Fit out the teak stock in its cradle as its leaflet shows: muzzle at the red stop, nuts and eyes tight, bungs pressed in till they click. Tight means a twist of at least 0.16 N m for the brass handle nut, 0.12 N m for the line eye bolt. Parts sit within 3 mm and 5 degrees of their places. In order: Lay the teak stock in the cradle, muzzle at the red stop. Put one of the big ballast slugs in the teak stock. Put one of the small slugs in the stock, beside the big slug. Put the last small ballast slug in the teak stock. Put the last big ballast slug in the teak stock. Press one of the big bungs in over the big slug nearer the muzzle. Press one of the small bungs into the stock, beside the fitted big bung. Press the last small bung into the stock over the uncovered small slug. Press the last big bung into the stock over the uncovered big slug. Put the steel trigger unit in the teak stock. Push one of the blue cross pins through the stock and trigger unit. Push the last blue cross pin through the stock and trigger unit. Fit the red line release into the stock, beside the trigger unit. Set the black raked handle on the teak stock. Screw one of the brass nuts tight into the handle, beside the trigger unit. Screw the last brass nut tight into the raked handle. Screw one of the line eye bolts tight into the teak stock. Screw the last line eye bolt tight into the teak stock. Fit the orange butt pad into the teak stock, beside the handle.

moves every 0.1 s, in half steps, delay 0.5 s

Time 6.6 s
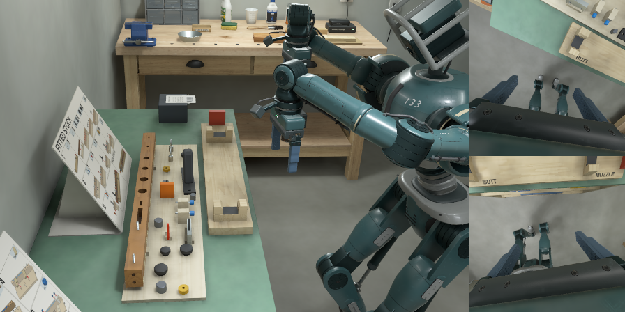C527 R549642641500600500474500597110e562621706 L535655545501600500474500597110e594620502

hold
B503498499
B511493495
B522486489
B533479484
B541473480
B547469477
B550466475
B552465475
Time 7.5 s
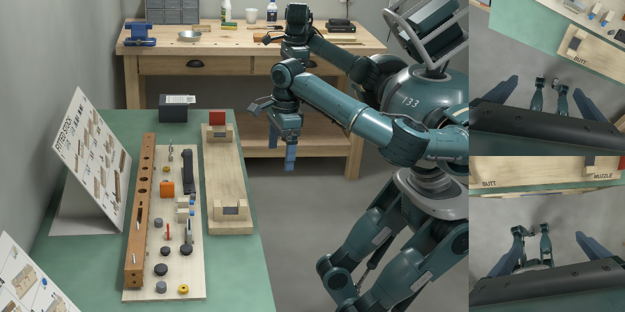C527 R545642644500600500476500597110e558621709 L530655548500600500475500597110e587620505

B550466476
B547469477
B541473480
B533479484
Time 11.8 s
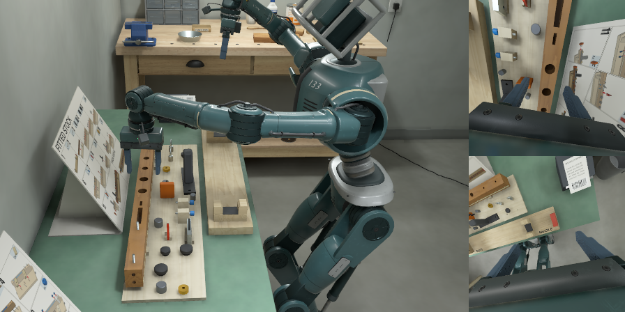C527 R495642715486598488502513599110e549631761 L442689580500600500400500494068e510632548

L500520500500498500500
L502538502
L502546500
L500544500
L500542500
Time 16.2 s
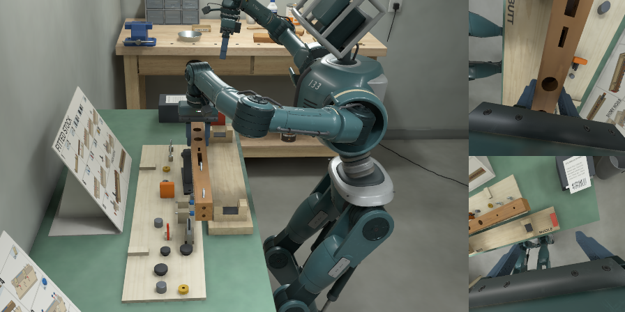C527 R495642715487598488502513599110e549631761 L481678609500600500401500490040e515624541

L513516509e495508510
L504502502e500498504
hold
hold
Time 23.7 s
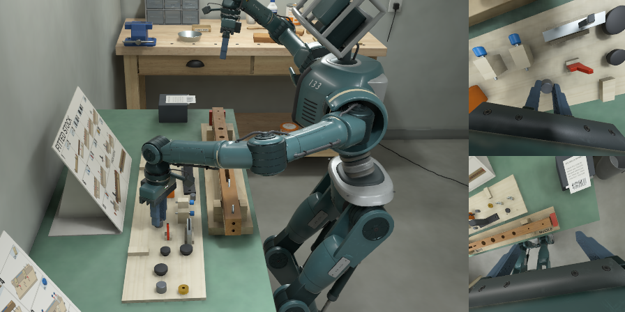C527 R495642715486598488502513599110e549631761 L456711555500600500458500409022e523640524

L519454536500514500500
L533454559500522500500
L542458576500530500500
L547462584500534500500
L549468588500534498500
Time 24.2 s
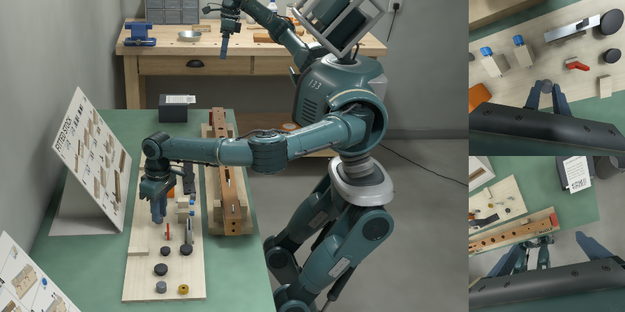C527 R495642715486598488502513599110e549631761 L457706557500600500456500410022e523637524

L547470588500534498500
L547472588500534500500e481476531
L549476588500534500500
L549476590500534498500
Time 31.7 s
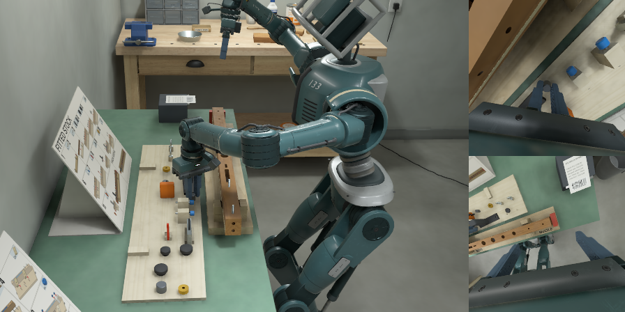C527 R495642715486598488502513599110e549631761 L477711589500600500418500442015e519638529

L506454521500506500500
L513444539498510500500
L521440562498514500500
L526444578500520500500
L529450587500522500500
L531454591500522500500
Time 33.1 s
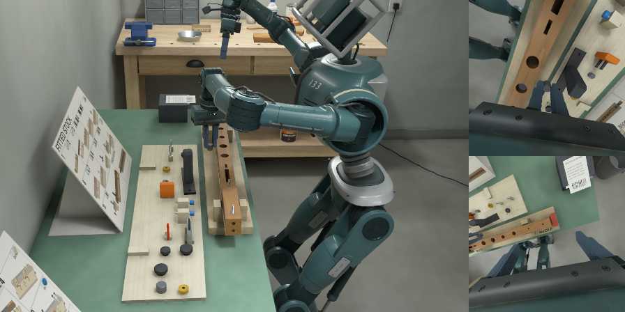C527 R495642715486598488502513599110e549631761 L489685625500600499404499471015e510625551

L504514518500504500500
hold
hold
hold
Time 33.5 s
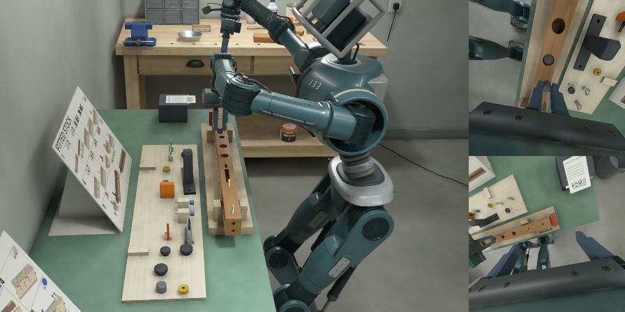C527 R495642715486598488502513599110e549631761 L496682647500600500401500489015e507623573

L500500500
hold
hold
L500510500502500500500
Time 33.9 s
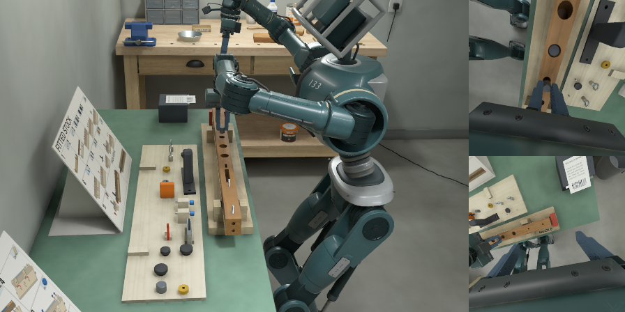C527 R495642715486598488502513599110e549631761 L496684649500600500400500491015e507624575

L500520500
L500518500
L500510500
L500508500
L500508500
hold
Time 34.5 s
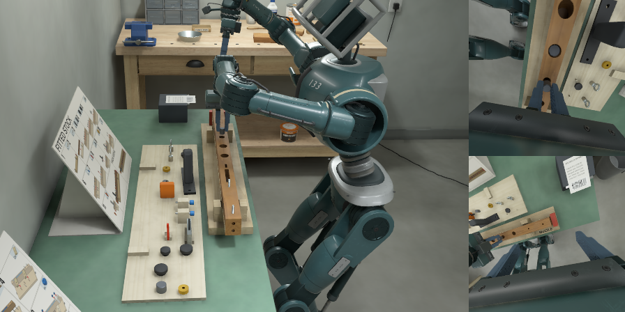C527 R495642715486598488502513599110e549631761 L496686649500600501400500491015e507626574

hold
hold
L500508500
L500514500
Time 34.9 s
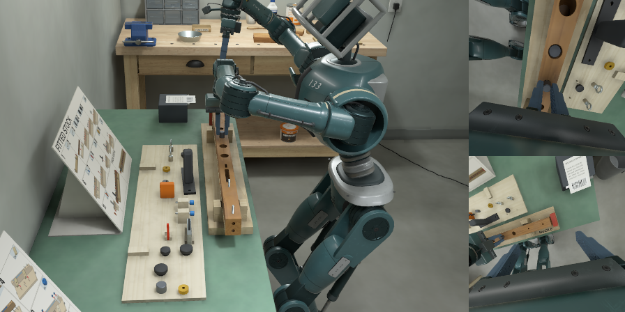C527 R495642715486598488502513599110e549631761 L496688649500600501400500491015e507627574

L500512500
hold
hold
L500500500500500500514
L500500500500500500511
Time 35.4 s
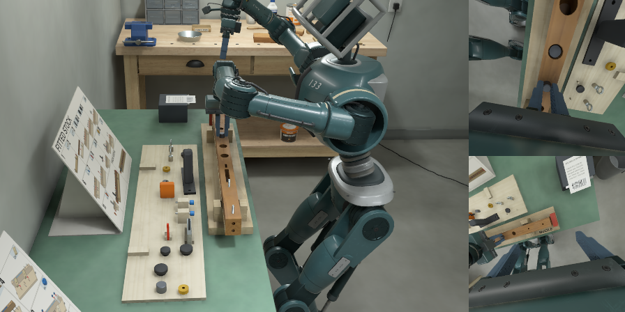C527 R495642715486598488502513599110e549631761 L496690649500600501400500491015e506628575

hold
hold
hold
hold
R492512479500502498460 L500490500
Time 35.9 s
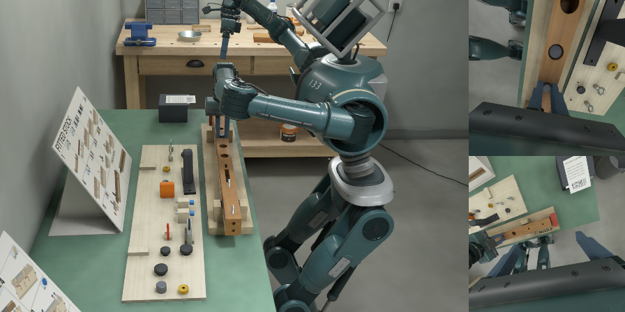C527 R495642715486598488502513599110e549631761 L496691649500600501400500491023e506628575

R484524456500504498460 L500480496
R473534434502508498460 L502472476
R469540419502510498460 L504466452502500502500
R465542411502510498460e441478467 L506464426
R467544411502508496460 L508468406502500502500
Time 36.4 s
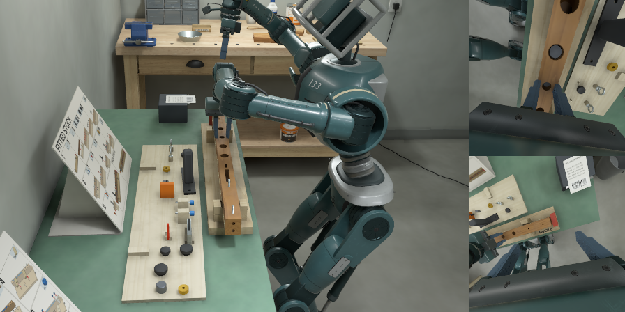C527 R494643713487598488503513599105e548631761 L497690649500600501400500491026e506627575

R467544411502508496500 L508470398
R465544411502510496500 L509472396502500502500
R465544413502510498500 L509474394e545488397
R467544413502510498500 L509476394502500500500
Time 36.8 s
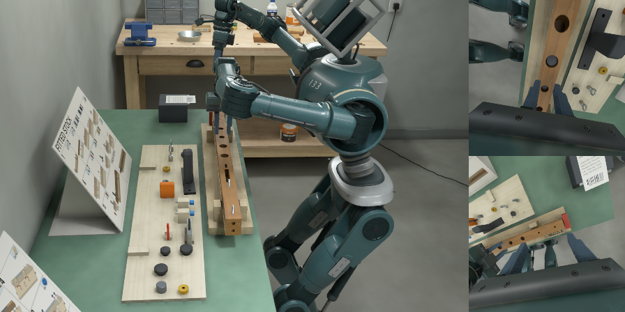C527 R488651697488599490510511599069e537627755 L497683640498600502400498491026e508624564

R467544413502510498500 L509476396502500502500
R465544411502510498500e442496427 L509476394
R465544411500510496500 L509478394500500502500
R467544413500510496500 L509480396502500502500
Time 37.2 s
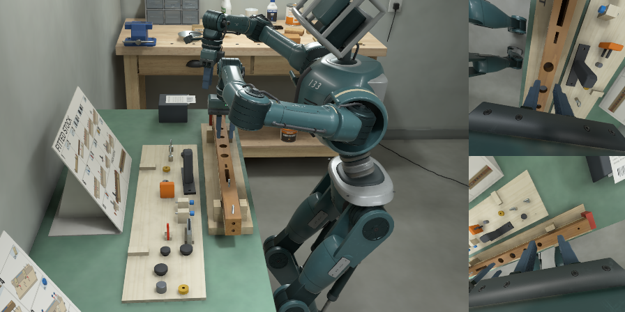C527 R480661677491599494517508598038e522625744 L499677617496600503400497491026e516621541

R467544413502510498500 L509480394
R465546413502510498500 L509480394500500502500
R465546413500508498500 L509482394502500502500
R465546413500508498500 L509482396502500502500e586520453
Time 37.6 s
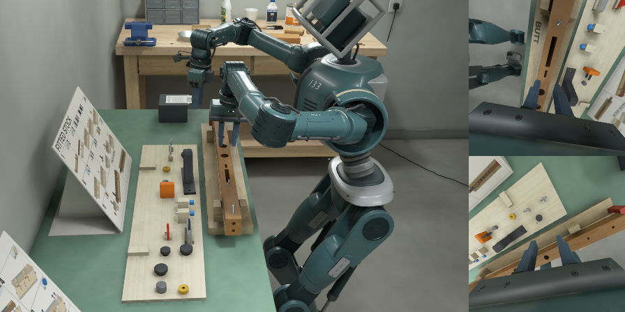C527 R473671658493600496525506597038e508625727 L501671594494600505401495491026e530623520

R467546413500510498500 L509482396e584518461
R467548415500510496500 L508484398500500502500e577520470
R465550417502510496500 L507490414502500502500
R467550419502508498500 L505496436
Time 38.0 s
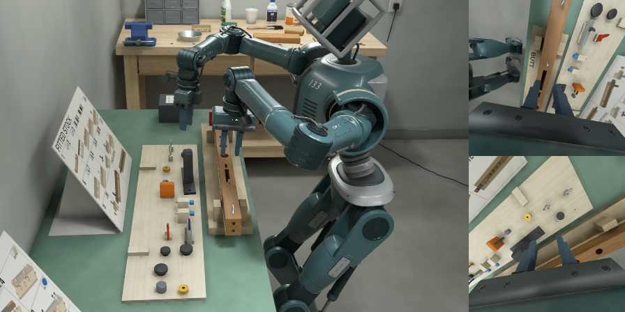C527 R465681638496600498532503595038e499628707 L503667570492599507401493491026e548628506

R474548432500506500500 L503500466
R478544450500506500500 L501500490
R486536475
R495526494
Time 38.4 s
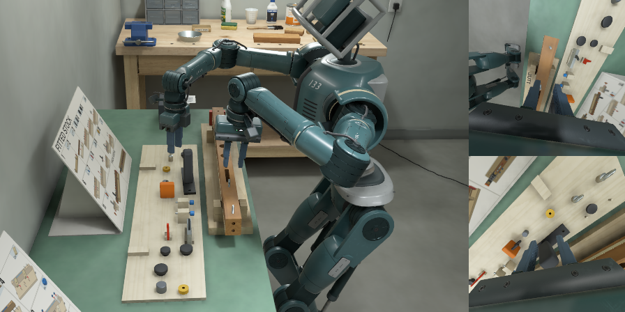C527 R458692619499600500539501592038e496635684 L505664549491599508401492491026e565632499

R498514502
hold
hold
hold
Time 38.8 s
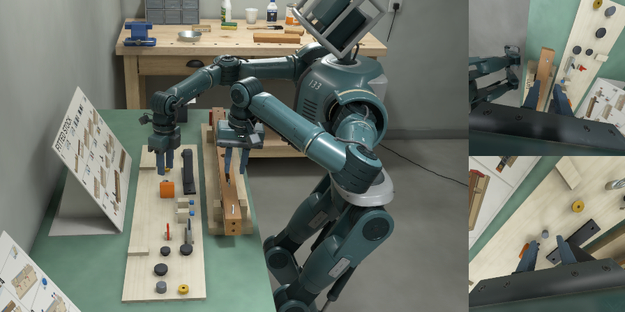C527 R454702608500600501543499590038e498641668 L505664544491599508401492491026e568633498

hold
R500512500
R500526500
R500532500
R498526500
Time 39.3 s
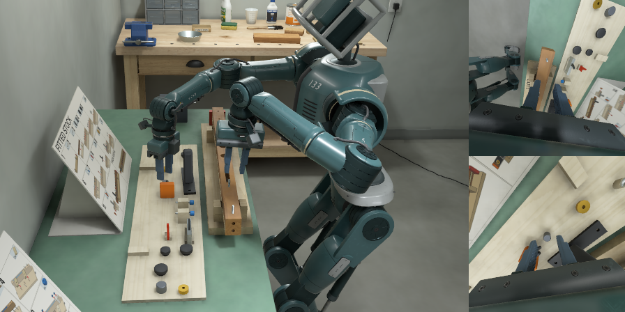C527 R454704608500600500543500590038e498642668 L505664544491599508401492491026e568633498

R500516500
hold
hold
R500498500500500500462
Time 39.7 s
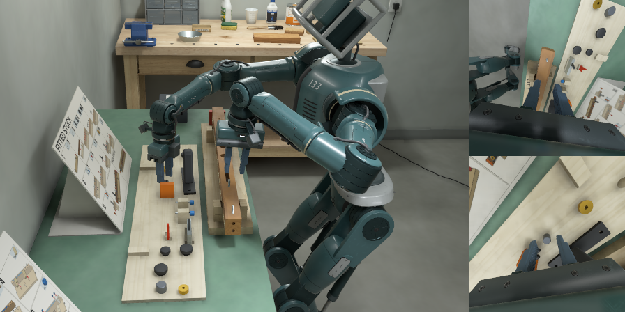C527 R454708608500600500543500590038e498645668 L505664545491599508401492491026e568633498

hold
R500500500
hold
hold
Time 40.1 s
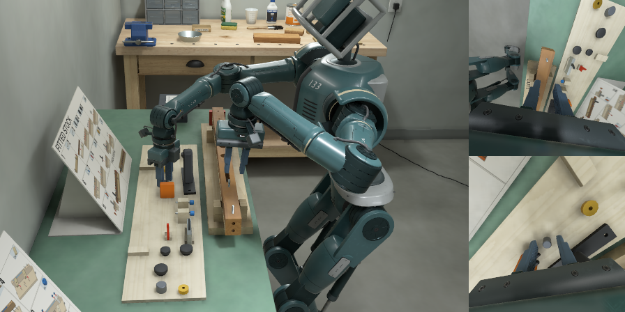C527 R454710608500600500543500590038e498646667 L505664545491599508401492491026e568633498

hold
hold
hold
R500486500
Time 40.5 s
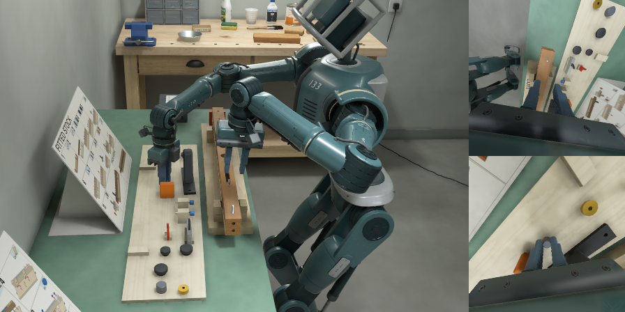C527 R454710608500600500543500590016e498646667 L505664545491599508401492491026e568633498

R500470500
R502444504498502500500
R507426511500506500500
R518412526500514500500
R529410541500520498500
R539422559500530498500
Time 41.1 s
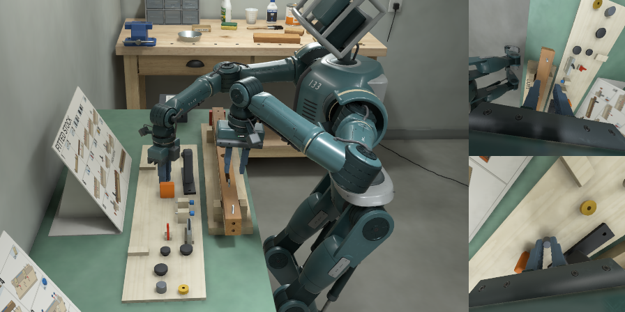C527 R454707608500600500543500590015e498644668 L505664545491599508401492491026e568633498

R550438572500538498500e502452598
R557456581500542498500
R561470585500544498500
R563482590500546498500
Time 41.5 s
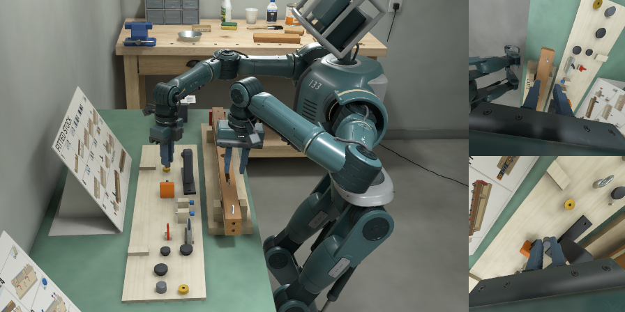C527 R457689613499600500551500586015e497634677 L505664544491599508401492491026e568633498

R565492592500546498500
R565502592500546498500
R565508590500548498500
R563516590500548498500
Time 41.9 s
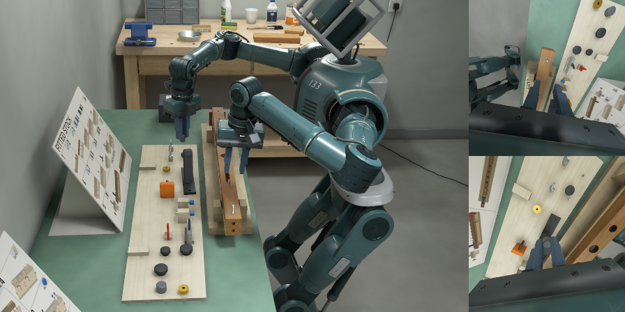C527 R468679628499600500572501570015e497627694 L505664545491599508401492491026e568633498

R561522585502544498500
R550526570502536498500
R534526549500526498500
R518518526500514498500e520504526
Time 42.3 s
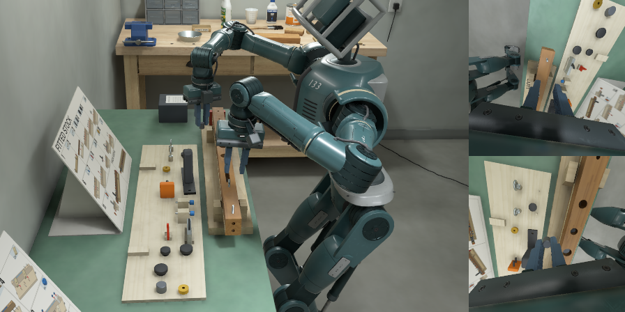C527 R483678650499600499593501537015e505624722 L505664545491599508401492491026e568633498

hold
hold
hold
hold
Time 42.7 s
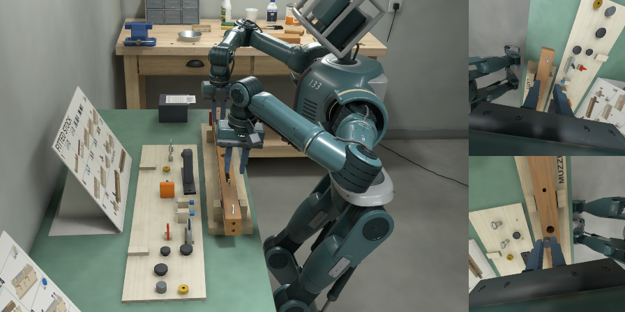C527 R493682664499600500599501512015e513626735 L505664545491599508401492491026e568633498

hold
hold
R500510502
R500518502502500498500
R500514502
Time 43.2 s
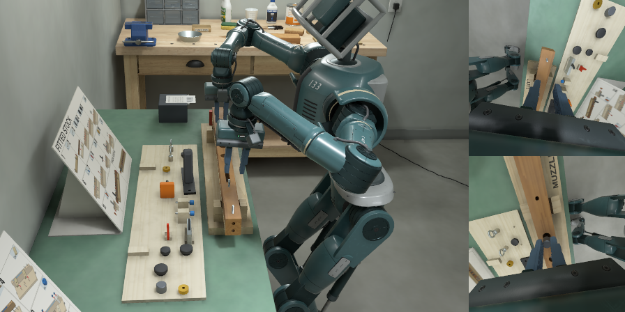C527 R495683666500600500600500508015e515627738 L505664545491599508401492491026e568633498

R498508500
R500508500
R500508500
R500506500
hold
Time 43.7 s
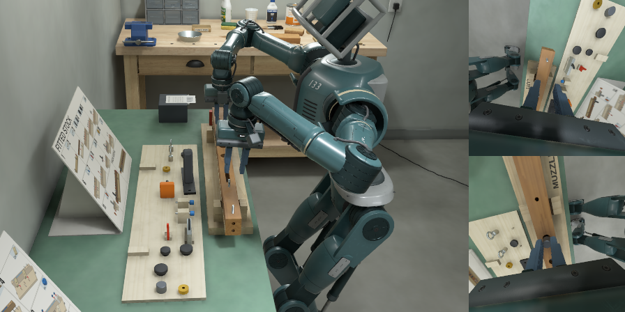C527 R495686666500600501600499508015e515628738 L505664545491599508401492491026e568633498

hold
hold
R500506500
R500514500
